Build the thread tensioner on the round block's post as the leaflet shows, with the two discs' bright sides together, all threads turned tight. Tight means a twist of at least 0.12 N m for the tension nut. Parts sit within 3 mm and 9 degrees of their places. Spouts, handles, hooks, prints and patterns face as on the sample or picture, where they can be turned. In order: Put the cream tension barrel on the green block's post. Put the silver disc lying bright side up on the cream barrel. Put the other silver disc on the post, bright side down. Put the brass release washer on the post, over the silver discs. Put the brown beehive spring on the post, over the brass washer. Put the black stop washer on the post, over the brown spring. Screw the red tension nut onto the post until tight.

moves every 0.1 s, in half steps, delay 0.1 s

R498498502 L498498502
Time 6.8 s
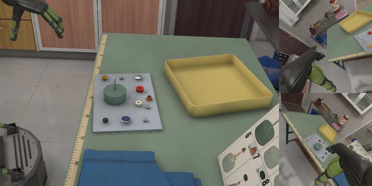C536 R432597450499600500593501536096t515488623i521606624m504606625r487607622l472604602e379602398 L425592559500600500407500464096t515512623i521394624m504394625r487393622l472396602e368559618

B501496500
B502486500
B505472500
B507460500
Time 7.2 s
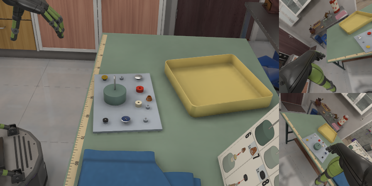C536 R434596446499600499593501536096t515488623i521606624m504606625r487607622l472604602e382602393 L427592556500600500407500464096t515512623i521394624m504394625r487393622l472396602e371559612

B508452499
B509449499
B509451499
B507458500
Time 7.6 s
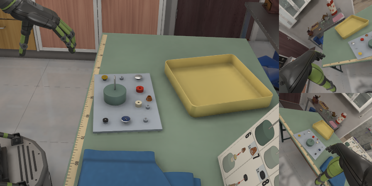C536 R447597425499600500594501535096t515488623i521606624m504606625r487607622l472604602e393602375 L439592534500600501406500465096t515512623i521394624m504394625r487393622l472396602e383559594

B505467500
B503480500
B501493500
hold
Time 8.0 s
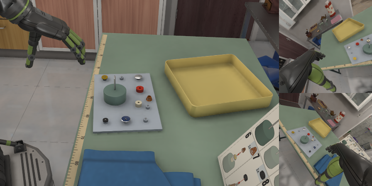C536 R451597417499600500594501535096t515488623i521606624m504606625r487607622l472604602e398601366 L444592526500600501406500465096t515512623i521394624m504394625r487393622l472396602e387559586

hold
hold
hold
hold
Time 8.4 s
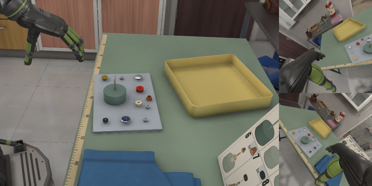C536 R451597418499600500594501535096t515488623i521606624m504606625r487607622l472604602e398602366 L443592527500600500407500465096t515512623i521394624m504394625r487393622l472396602e387559586

hold
hold
hold
R498498502m500497500
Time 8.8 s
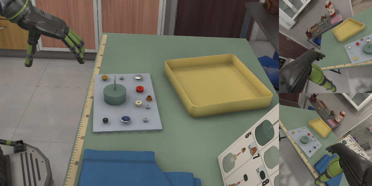C536 R451597418499600500594501535096t515488623i521606624m504606625r487607622l472604602e398602366 L444592527500600500407500464096t515512623i521394624m504394625r487393622l472396602e387559586

Ri498500500m500480498r500487501l500497502
Ri496500500m500453483r500460494l502476507
Ri495500500m502444459r502439468l506444494
Rm502459454r503448451l507438465
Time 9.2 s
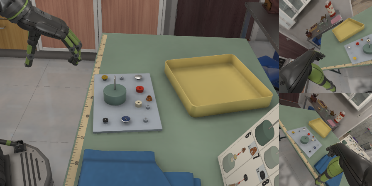C536 R451597418499600500594501535080t515488623i518606624m504560609r487566615l474578609e398602366 L444592527500600500407500465096t515512623i521394624m504394625r487393622l472396602e387559586

Ri498500500m502483466r502474452l505460454
Rr501495473l502489463
Rr500500490l500501487
Rl501500497
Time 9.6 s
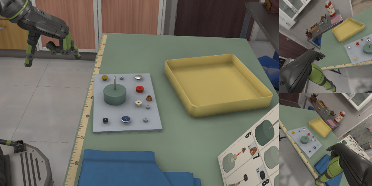C536 R451597418499600500594501535072t515488623i516605624m506543575r490540567l479538562e398602366 L444592527500600500407500465096t515512623i521394624m504394625r487393622l472396602e387559586

Rr500500499l501500498
R500498500l500501497
R502500500502502500500
R504502500
R506504498502504502500
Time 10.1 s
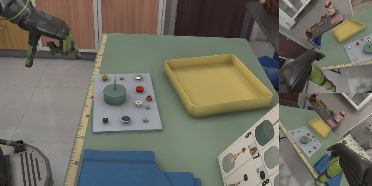C536 R452597418499600501594501535072t515488623i516605624m506543575r490540566l478539559e397602366 L444592527500600500407500465096t515512623i521394624m504394625r487393622l472396602e387559586

R508506498502504502500
R510508498504504502500e500512502
R512510498506504502500e502518502
R514512498506506500500e500516502 L498498500
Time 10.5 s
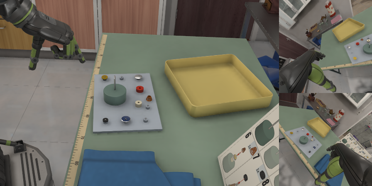C536 R454600417497600504595501532072t515488623i516605624m506543575r490540566l478539559e398604366 L444592527500600500407500465096t515512623i521394624m504394625r487393622l472396602e387559586

R516514498506506502500e498516500
R516516500506506502500e502520502
R518520500506506502500e508520506
R522520502506506502500e506520504
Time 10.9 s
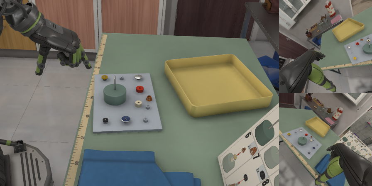C536 R458604416496600509596501527072t515488623i516605624m506543575r490540566l478539559e398608367 L444592527500600500406500465096t515512623i521394624m504394625r487393622l472396602e387559585

R524522504506506504500e506516504
R524524506506506504500e506520504
R526526510508504502500e514524510
R526526514508504502500e514526510
